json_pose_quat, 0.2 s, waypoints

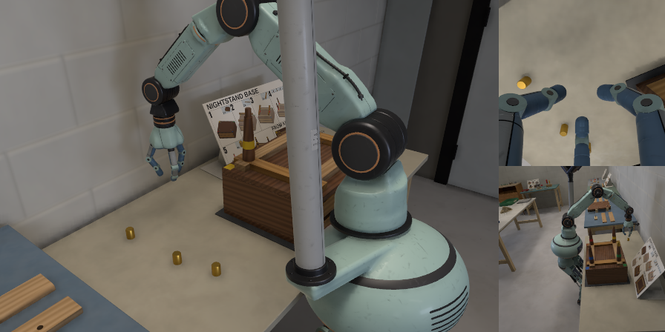R 505 203 158, 0 0 -100, -63 -78 0, 43, tips 0 -29 146, 25 14 147, -26 15 146. Base. Camera -530 626 752, 73 -50 -47, -57 -82 -1
{"arm": {"position": [0.505, 0.203, 0.158], "rotation": [0.001, 0.943, -0.333, 0.002], "gripper": 0.043, "thumb": [0.000, -0.029, 0.146], "index": [0.025, 0.014, 0.147], "middle": [-0.026, 0.015, 0.146]}, "base": [0.000, 0.000, 0.000]}

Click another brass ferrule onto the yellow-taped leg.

{"arm": {"position": [0.502, 0.253, 0.136], "rotation": [0.001, 0.950, -0.312, 0.002]}}
